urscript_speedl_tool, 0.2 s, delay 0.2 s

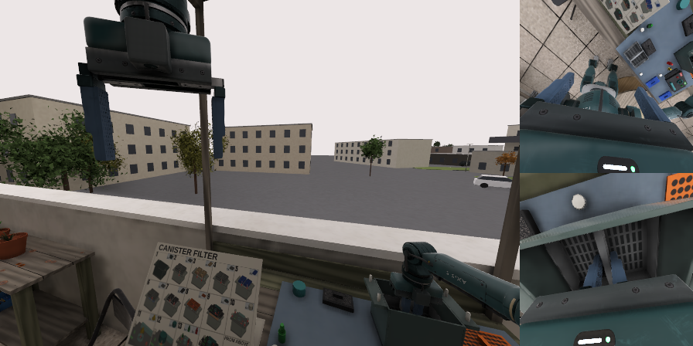R 467 510 471, 0 100 1, 95 0 -30, 16. L -113 1 210, 0 100 0, 96 0 29, 110. Base. Camera 607, 0 14 99, 100 0 0

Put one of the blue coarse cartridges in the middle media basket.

speedl(in_tool([0.000, -0.001, -0.085, 0.00, 0.00, 0.00]), a=5) # right
rq_move(190) # right
speedl(in_tool([0.000, 0.000, 0.000, 0.00, 0.00, 0.00]), a=5) # left
rq_move(0) # left
set_base([0.000, 0.000, 0.00])
